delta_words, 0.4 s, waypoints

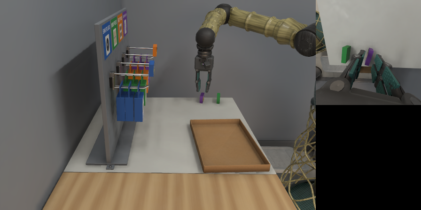R 209 448 1293, 1 100 1, -96 0 28, 29. Camera 522, 0 38 92, 100 1 0

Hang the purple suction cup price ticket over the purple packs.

R left 2 down 45 away 1 ccw 1
